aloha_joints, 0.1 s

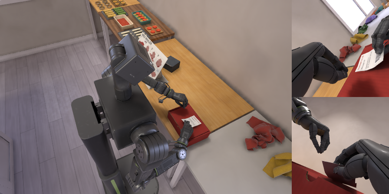R joints -17 0 -9 96 128 -41 -118, 424 -19 929, 63 69 -36, 38 13 92, 0, tips 13 36 104, 20 45 105, 6 44 106, -9 36 47, -18 35 43. L joints 33 55 -67 118 10 -17 44, 464 73 969, 36 -39 -85, -57 62 -53, 0, tips 12 -34 104, 18 -41 105, 4 -41 105, -10 -42 102, -23 -44 92. Torso joints 829. Base. Camera -66 -435 1884, 28 58 -77, 90 -43 1
[0.580, 0.951, -1.175, 2.056, 0.169, -0.301, 0.773, 0.00, 0.012, -0.034, 0.104, 0.018, -0.041, 0.105, 0.004, -0.041, 0.105, -0.010, -0.042, 0.102, -0.023, -0.044, 0.092, -0.296, 0.008, -0.157, 1.669, 2.233, -0.716, -2.058, 0.00, 0.013, 0.036, 0.104, 0.020, 0.045, 0.105, 0.006, 0.044, 0.106, -0.009, 0.036, 0.047, -0.018, 0.035, 0.043, 0.829, 0.000, 0.000, 0.000]

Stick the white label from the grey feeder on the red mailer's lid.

[0.645, 0.767, -1.233, 2.009, 0.182, -0.442, 0.730, 0.00, 0.013, -0.038, 0.103, 0.017, -0.039, 0.105, 0.003, -0.040, 0.104, -0.010, -0.042, 0.102, -0.023, -0.044, 0.092, -0.293, -0.009, -0.141, 1.617, 2.244, -0.760, -2.094, 0.00, 0.013, 0.047, 0.100, 0.019, 0.040, 0.103, 0.004, 0.038, 0.102, -0.009, 0.035, 0.047, -0.018, 0.035, 0.043, 0.829, 0.000, 0.000, 0.000]
